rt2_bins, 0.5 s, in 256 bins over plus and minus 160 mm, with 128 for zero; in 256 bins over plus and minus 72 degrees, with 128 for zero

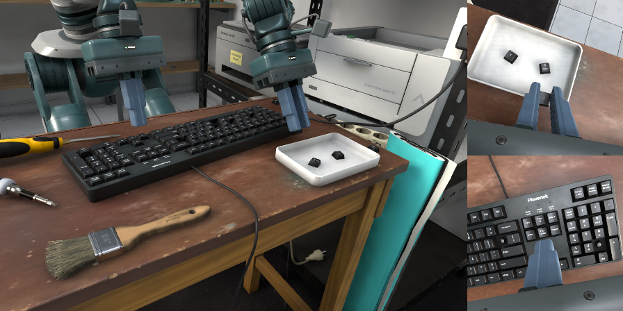R 459 -141 73, 30 0 -96, -2 -100 0, 0. L 603 88 66, 53 -1 -85, -3 -100 -1, 14. Base. Camera 921 -359 289, -64 60 -49, 65 75 7

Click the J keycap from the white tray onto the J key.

0 128 128 128 128 128 128 255 47 90 129 128 127 129 229 128 128 128
